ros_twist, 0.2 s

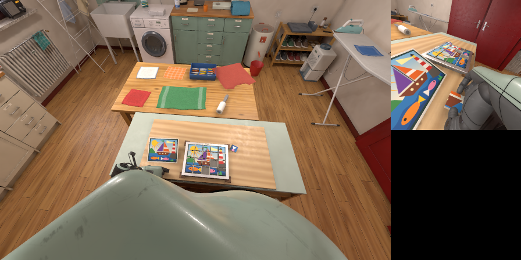R 143 442 32, 26 22 -94, 65 -76 0, 23, tips 22 27 129, 22 85 131, 8 52 80, -13 49 71. Base. Head 46 55. Camera 80 52 952, 39 41 -82, 72 -69 0

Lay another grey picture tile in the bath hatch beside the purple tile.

twist: {linear: {x: 0.099, y: -0.014, z: 0.074}, angular: {x: 0.01, y: 0.01, z: 0.50}}
gripper: {position: 0.009}
thumb: {thumb_x: 0.000, thumb_y: 0.000, thumb_z: 0.000}
index: {index_x: 0.000, index_y: 0.000, index_z: 0.000}
middle: {middle_x: 0.000, middle_y: 0.000, middle_z: -0.013}
ring: {ring_x: 0.000, ring_y: 0.001, ring_z: -0.009}
cmd_vel: {linear: {x: 0.000, y: 0.000}, angular: {z: 0.00}}
head: {pan: 0.00, tilt: 0.00}
